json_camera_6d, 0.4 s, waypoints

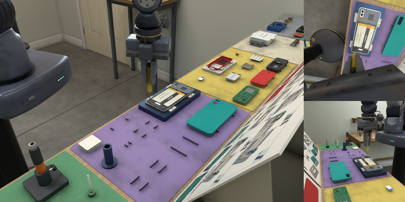R -7 -60 725, 1 84 55, 97 12 -19, 11. Base. Camera 449, -1 -83 -55
{"arm": {"position": [-0.007, -0.060, 0.725], "rotation": [0.226, -0.537, 0.813, 0.974, 0.118, -0.193], "gripper": 0.011}, "base": [0.000, 0.000, 0.000]}

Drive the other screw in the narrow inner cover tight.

{"arm": {"position": [-0.008, -0.061, 0.727], "rotation": [0.920, -0.221, 0.323, 0.392, 0.505, -0.769], "gripper": 0.000}, "base": [0.000, 0.000, 0.000]}
